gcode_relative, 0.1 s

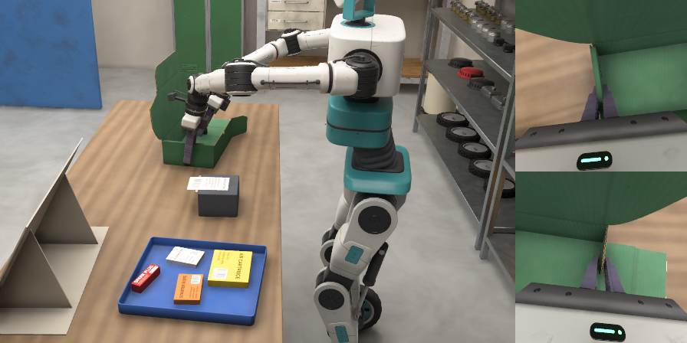R 600 -171 20, 45 -1 -89, -2 -100 0, 16. L 575 80 28, 17 0 -98, -1 -100 0, 9. Base. Camera 58 1769 868, 15 -88 -45, -98 -18 2

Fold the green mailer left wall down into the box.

T1 G91 G1 X-4.4 Y-0.8 Z8.2
T2 G91 G1 X0.0 Y0.0 Z0.0 A0.0 B0.0 C0.0 S0.0
